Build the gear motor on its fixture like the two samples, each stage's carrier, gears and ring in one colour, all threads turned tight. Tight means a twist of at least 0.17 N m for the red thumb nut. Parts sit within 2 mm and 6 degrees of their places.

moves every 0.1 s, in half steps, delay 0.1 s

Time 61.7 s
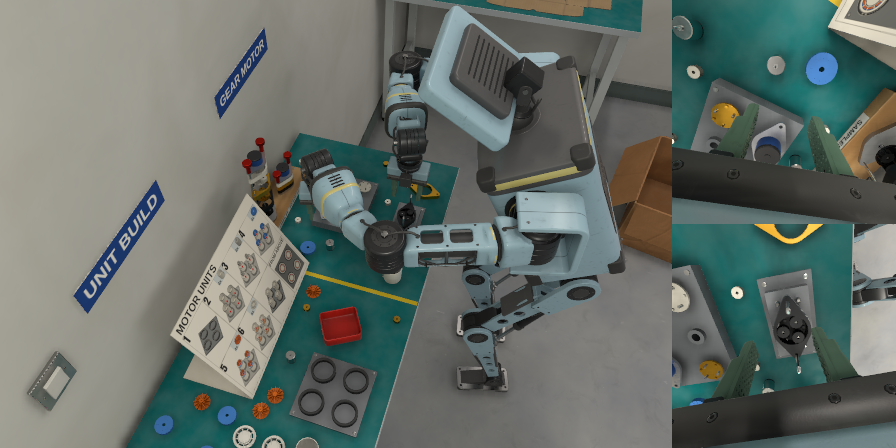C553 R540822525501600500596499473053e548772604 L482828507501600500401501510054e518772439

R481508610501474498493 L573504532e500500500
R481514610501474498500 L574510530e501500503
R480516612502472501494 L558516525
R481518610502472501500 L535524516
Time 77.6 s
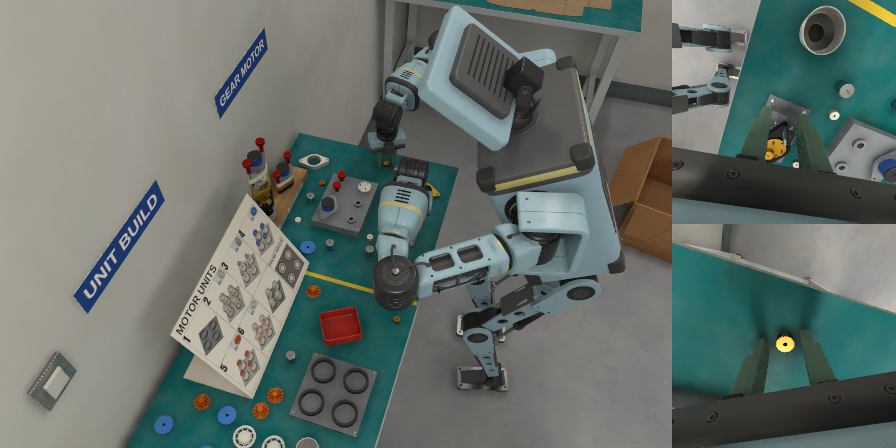C553 R531850577501600500599499516035e580781634 L538821482501600501400501503027e524770406

L476518382498416499500e567500376
L477518381498414499500e579502382
L478520382498416499500e589502393
L476520385497418501503e594498404
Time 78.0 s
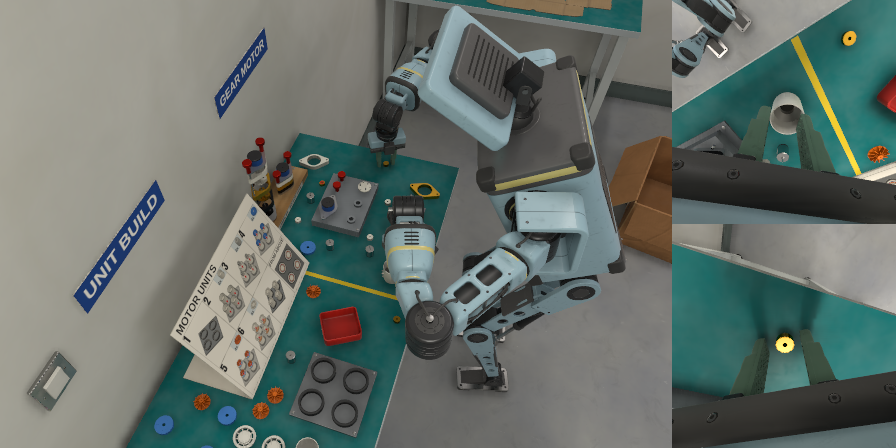C553 R531850577501600500599499516035e580781634 L532825456501600501419501442030e541770380

L478524389498422499500
L480528400500428500500
L486530428499448502500
L490528457499470502500
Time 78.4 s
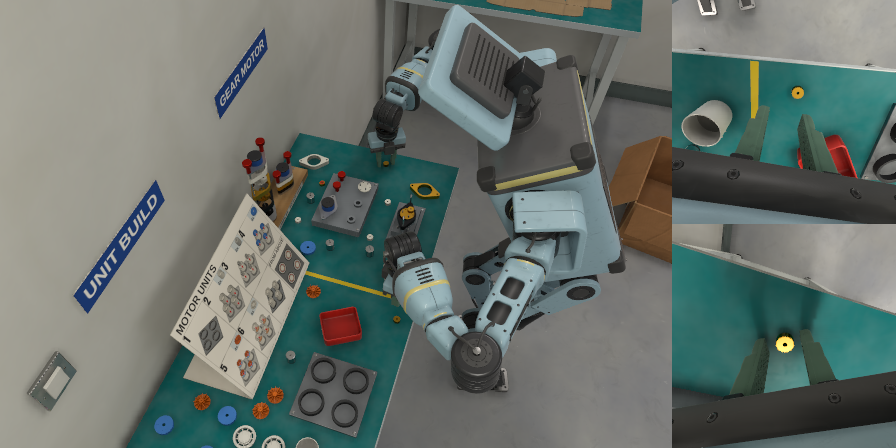C553 R531850576501600500599499516035e580780634 L528831435501600500459501409033e560770366

L495516482500486500500
L499504494
L500500500
hold
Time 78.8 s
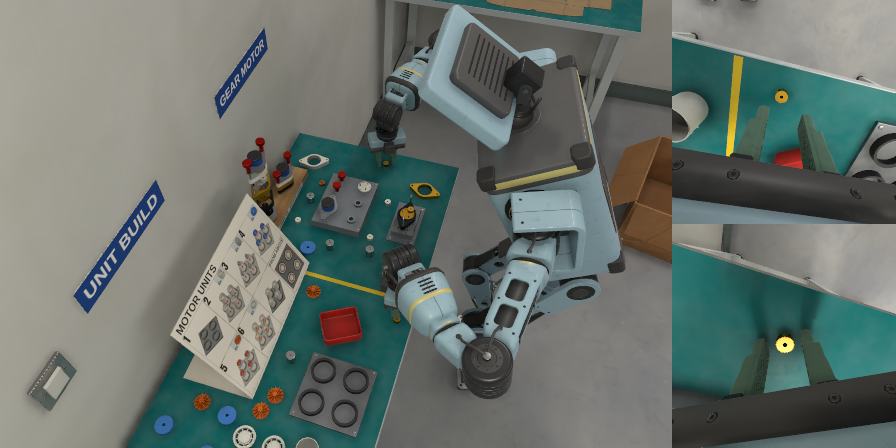C553 R531850577501600500599499516035e580780634 L528833433501600501465501406033e562771364

hold
hold
R500500500500500500478
hold
hold
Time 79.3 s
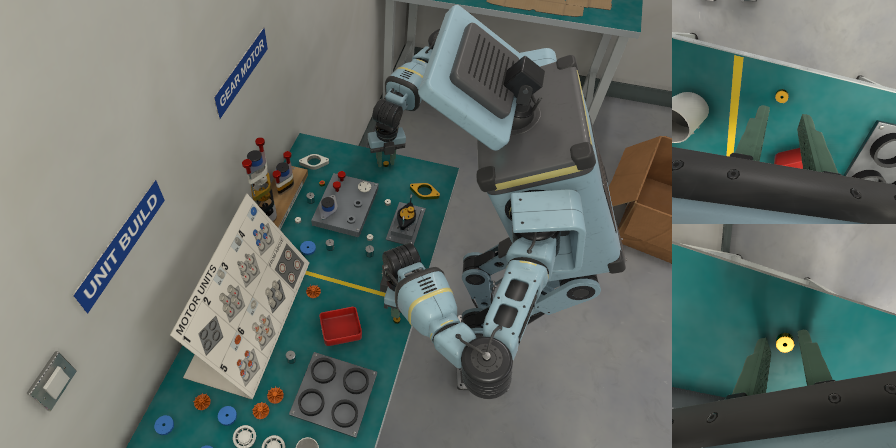C553 R531850577501600500599499516017e580780634 L528833433501600500465501406033e562771365

hold
R500488500
R500466500
R500438500
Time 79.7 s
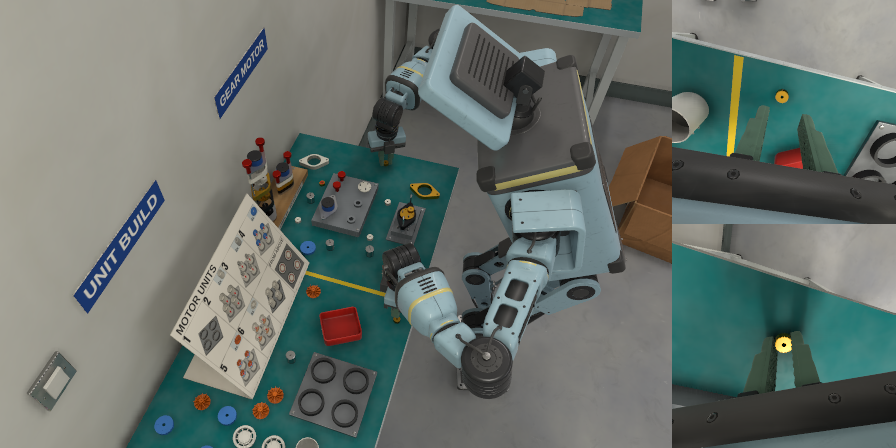C553 R531846577501600500599499516017e580779634 L528833433501600500465501406033e562771365

R501410498e498458506
R506404477e483456496
R511420440
R515444409
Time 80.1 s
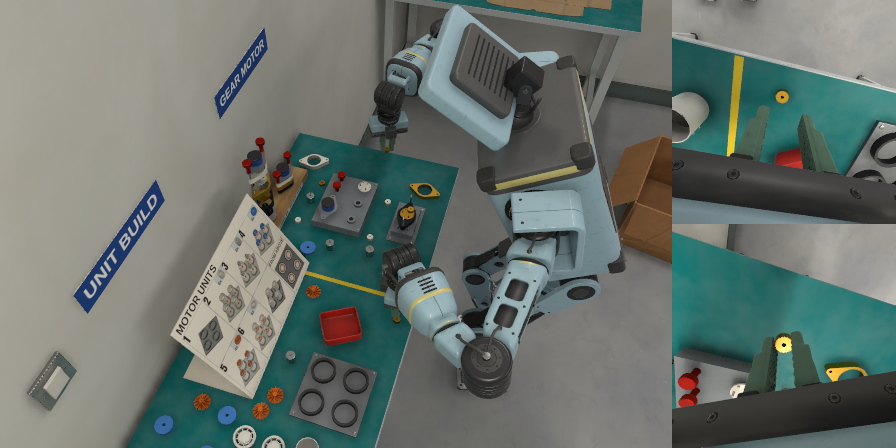C553 R532827570501600500599499516017e576771633 L528833433501600500465501406033e562771365

R518464394
R520476388
R519482385e420490425
R520484384
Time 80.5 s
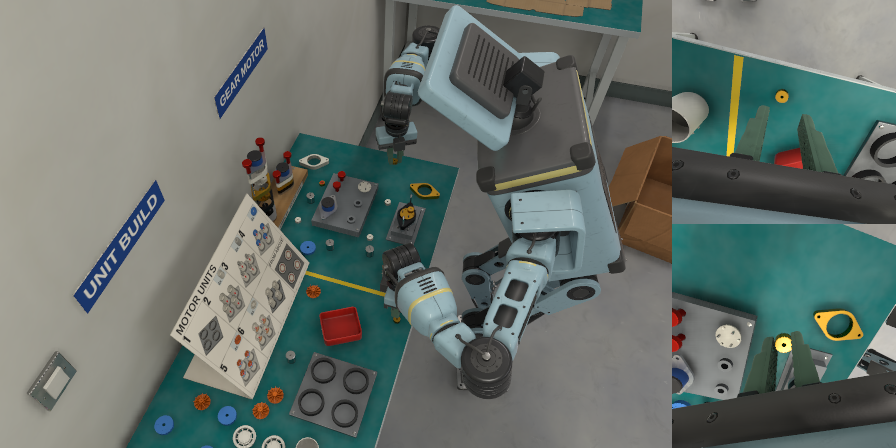C553 R536821546501600501599499516017e559770619 L528833433501600500465501406033e562771365

R520486384
R520490388
R518496394498498499500
R515510409
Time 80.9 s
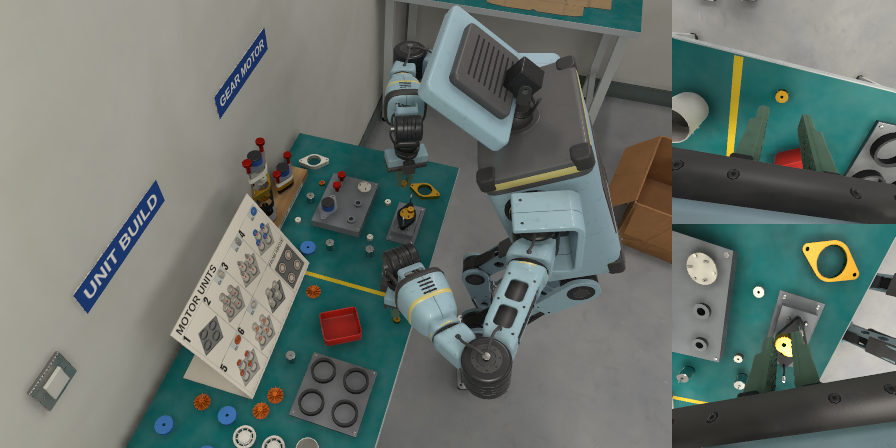C553 R540819521501600501599499516017e545769597 L528833433501600500465501406033e562771365

R512532431
R509546455e487520458 L500500500
R502548482
R499534497
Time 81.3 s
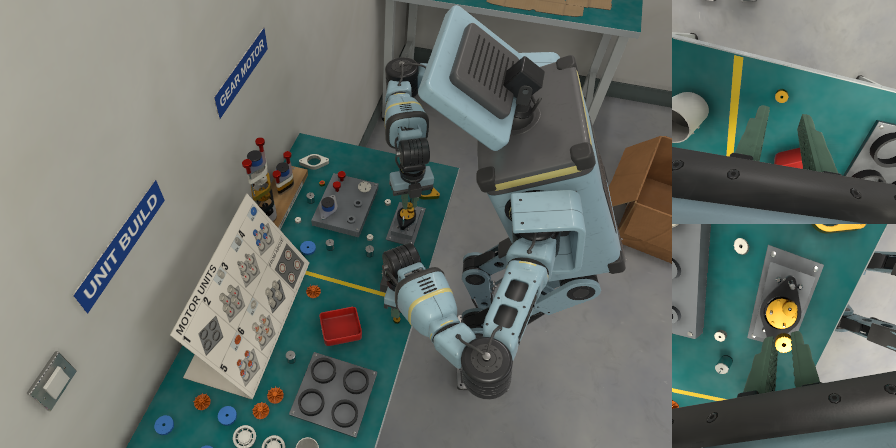C553 R542827511502600501599498517017e541773587 L528833433501600500465501406033e562771365

R499516502
hold
hold
R502514501
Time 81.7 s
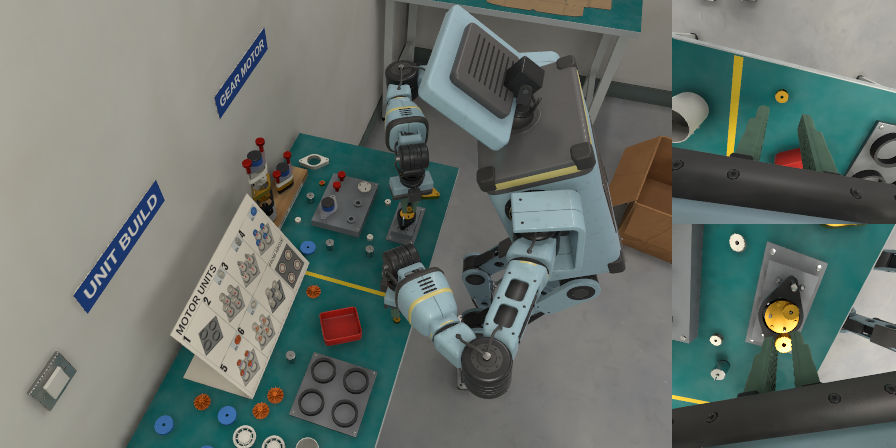C553 R542829511502600500599498517017e541775588 L528833433501600500465501406033e562771365

R501526503
R499526502
R499520502
R500516500
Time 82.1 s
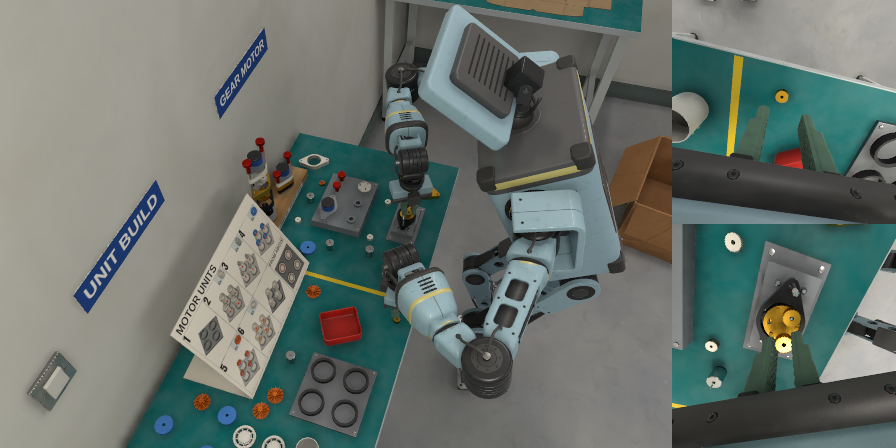C553 R542834511501600500599498517017e542778588 L528833433501600500465501406033e562771365

R500514500
hold
R500502500
hold
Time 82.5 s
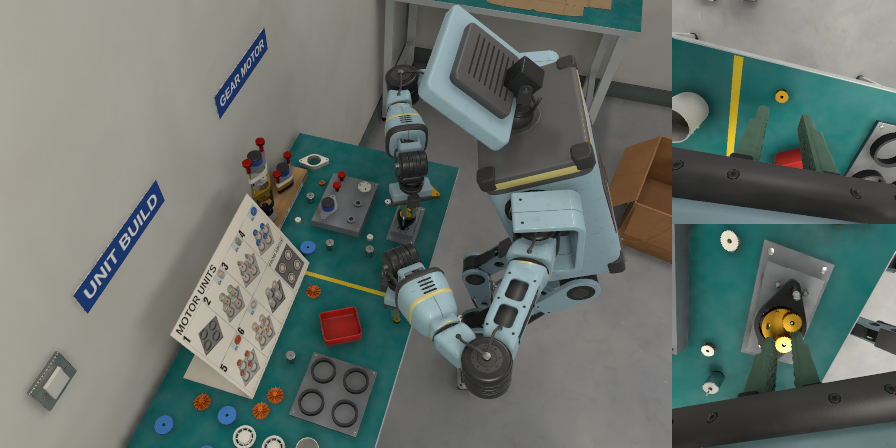C553 R542836511502600500599498517017e542779588 L528833433501600500465501406033e562771365

hold
R500500500500500500510
R500500500500500500507
hold
hold
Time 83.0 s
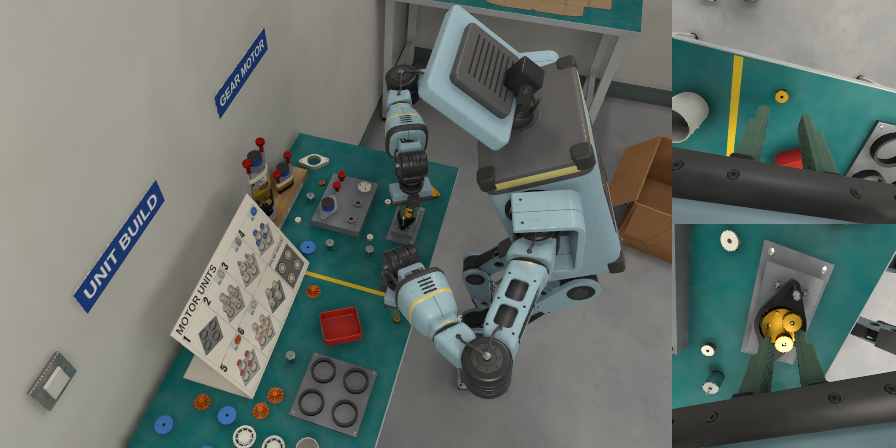C553 R542836511502600500599498517024e542779588 L528833433501600500465501406033e562771365

R500490500 L502512501
R500470500 L502534504
R499448509500496500503 L501552506
R499432523500490500500 L501562503
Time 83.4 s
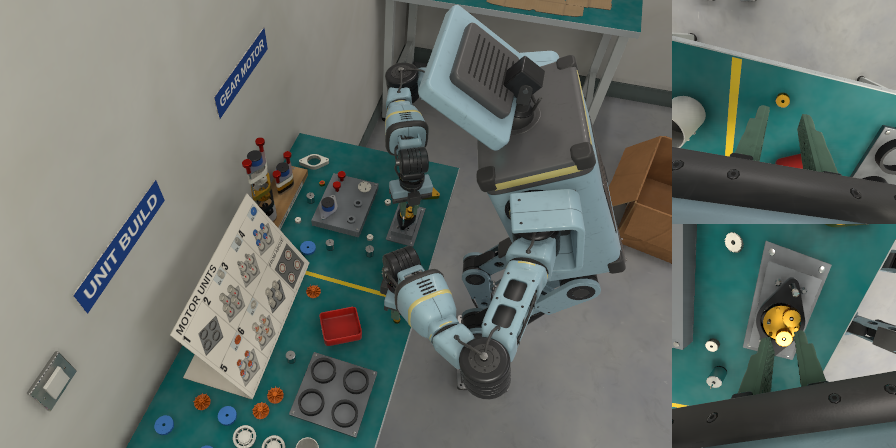C553 R542830512501600500598499518026e542775589 L528840434501600500465501406033e561773365

R499438552500480500510 L502558501
R497462583500468500500 L502544501
R497486604500458500510e548484597 L501526503
R496498610501456498500e560490601 L499510502e493498503
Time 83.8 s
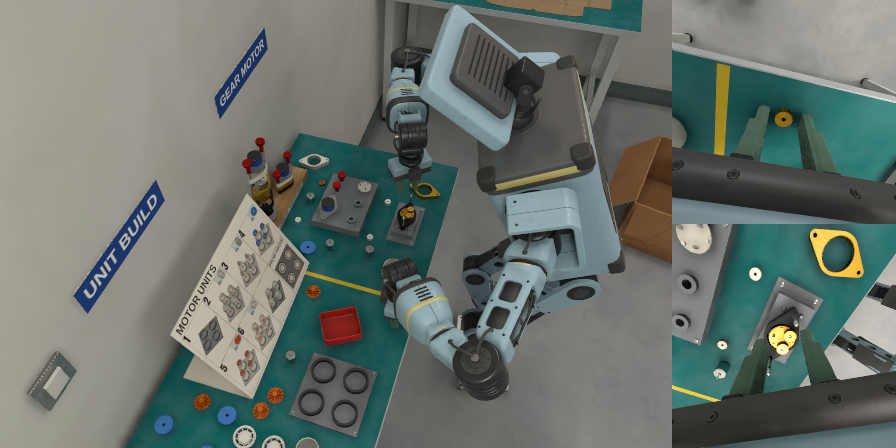C553 R541821529501600500592499540046e549770605 L528850434501600500465501406033e560777366

R495502608501456498509e568496596
R496506610502456501500e577498590
R496508610502456501509
R496510610501456498500
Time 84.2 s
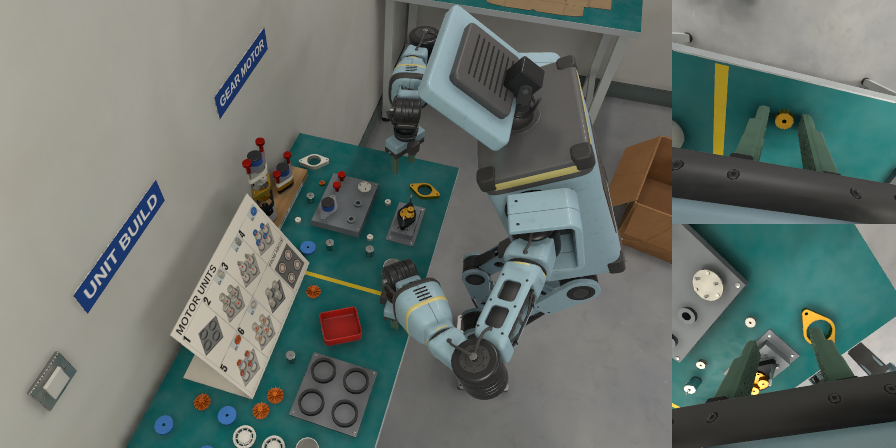C553 R541822553501600500574499567064e565769625 L528850434501600501465501406033e559776366

R497512604501456498508
R497516597500460500500
R497520575500468500500
R496524548502480501500
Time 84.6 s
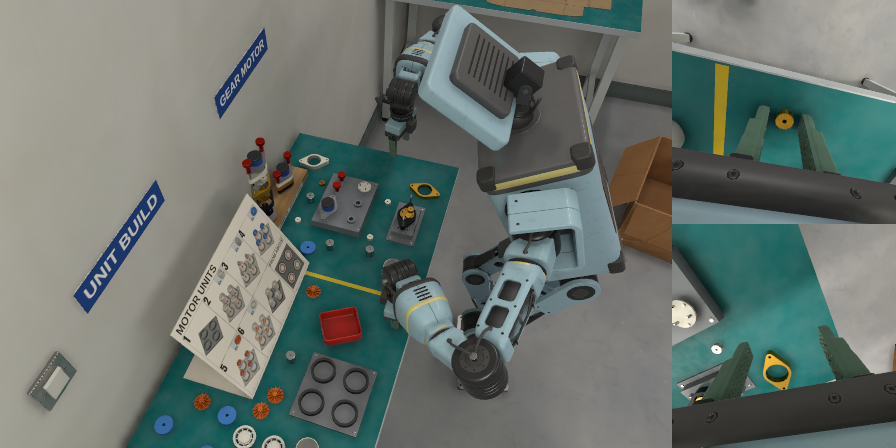C553 R540825573501600500551500586072e583770637 L528850434501600501465501406033e559776366

R499520523502490501500 L500500500
R499510509
R499502502500498500503
hold
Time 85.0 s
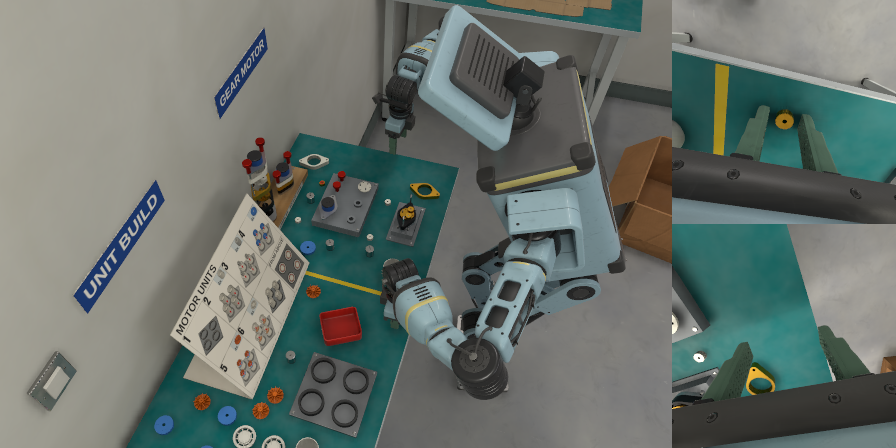C553 R540828577501600500547499588074e585771638 L528850434501600501465501406033e559776366

hold
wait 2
L500500500500500500480
hold
hold
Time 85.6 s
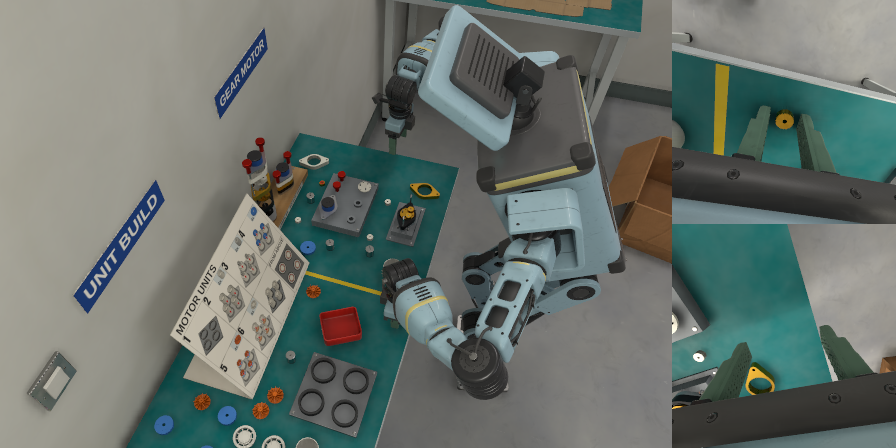C553 R540828577501600500547499588075e585771638 L528850434501600500465501406017e559776366

hold
L500488500
L500464500
L500434500
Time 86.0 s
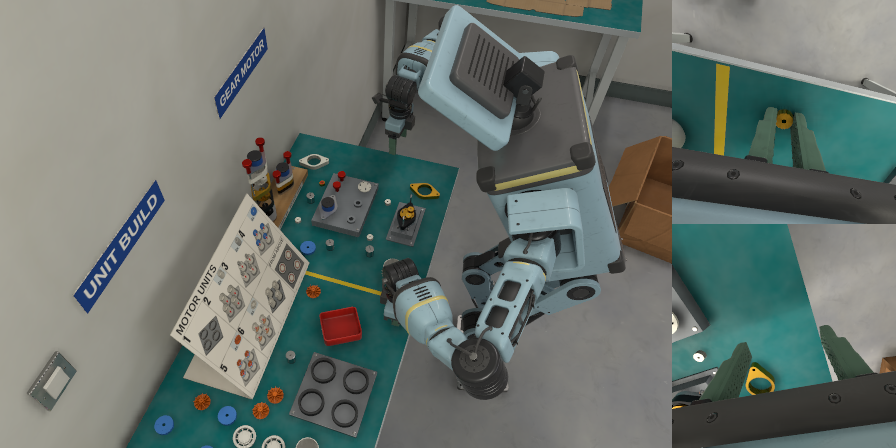C553 R540828577501600500547499588075e585771638 L528846434501600501465501406017e560775366

L500406500
L504402522
L509420562
L511444594e412488559
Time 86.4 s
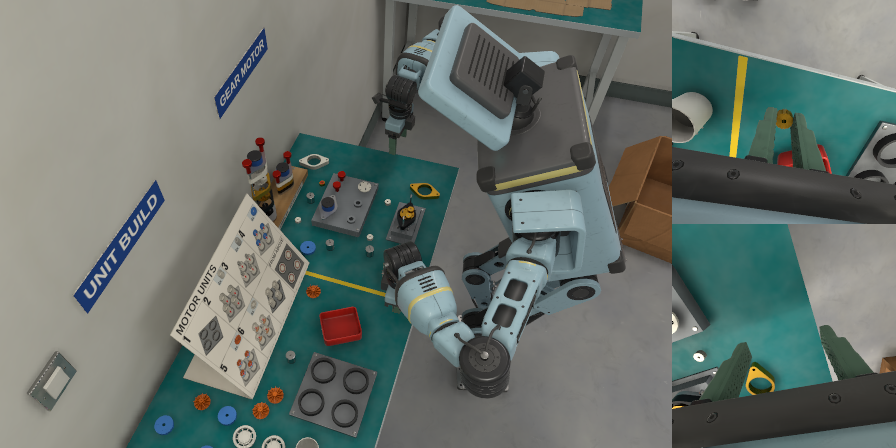C553 R540828576501600500547499588075e585771638 L529829437501600501465501406017e556770368

Re498494499 L512464614
L514478618
L515486621
L515490621
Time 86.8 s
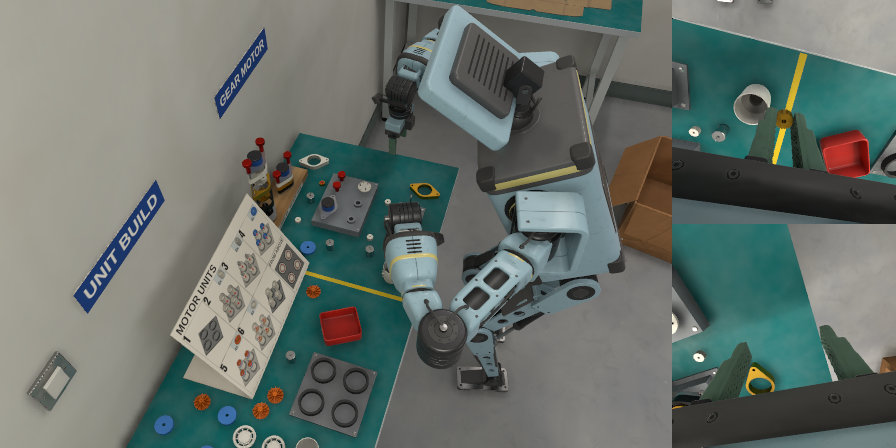C553 R540828577501600500547499588075e585770638 L532821462501600500465500406017e534769389

L515490621
L516490619
L516490617e456492622
L515494614e469490621
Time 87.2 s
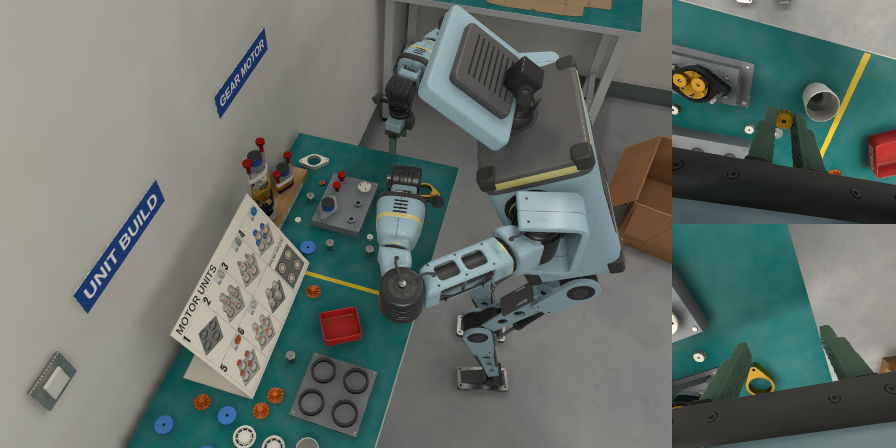C553 R540828577501600500547499588075e585770638 L535819488501600499465500406017e520769417

L515500611
L513514595
L511532577
L505544549
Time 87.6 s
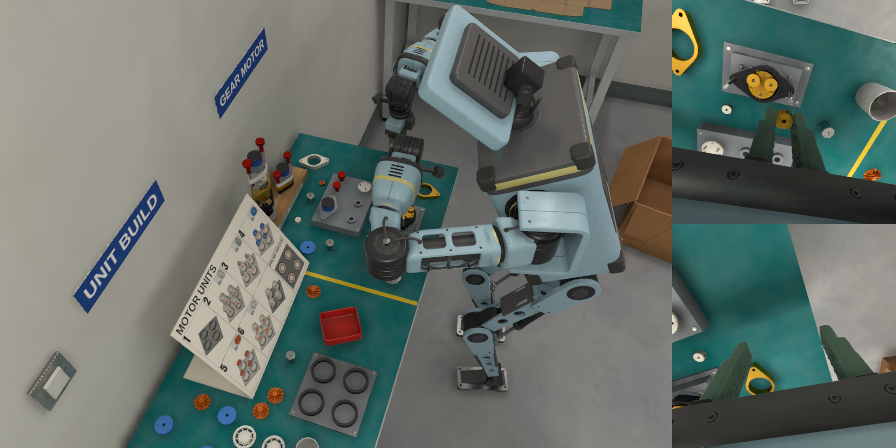C553 R540828577501600500547499588075e585770638 L538821511501600499465500406017e518771439

L501548520
L501536503
L499518497
hold
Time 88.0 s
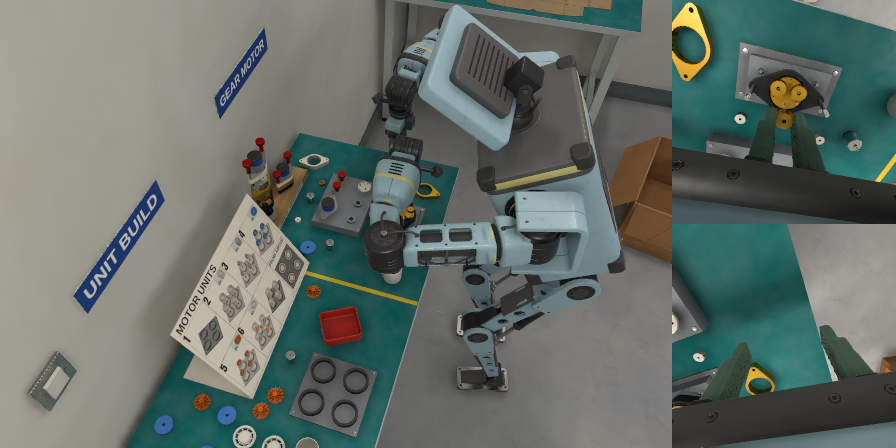C553 R540828577501600500547499588075e585770638 L539829515501600500465500406017e518775441

L500500500500498500500
hold
hold
L500512500
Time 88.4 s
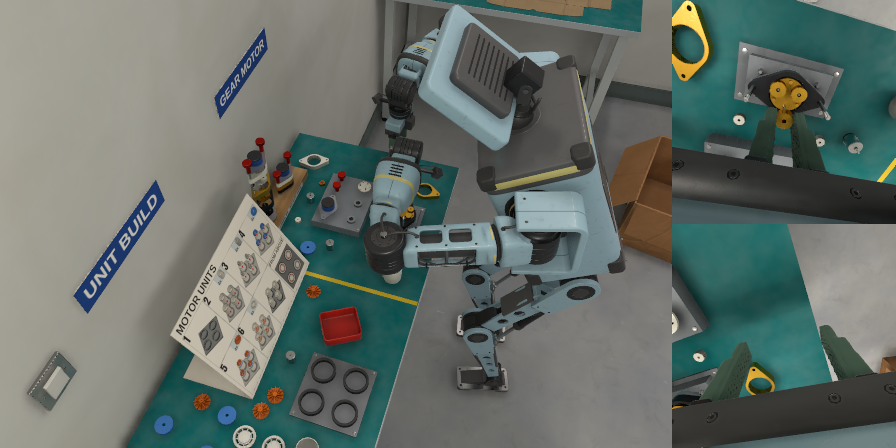C553 R540828577501600500547499588075e585770638 L539829515501600500465500406017e518775441

L500524500
L500526500
L498520499
L500516500
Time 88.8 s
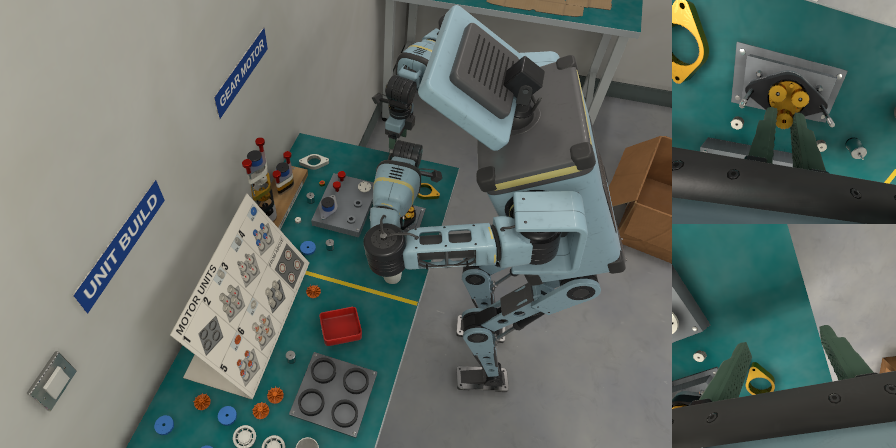C553 R540828577501600500547499588075e585770638 L539834515501600500465500406017e519778441

L500514500
L500508500
hold
hold
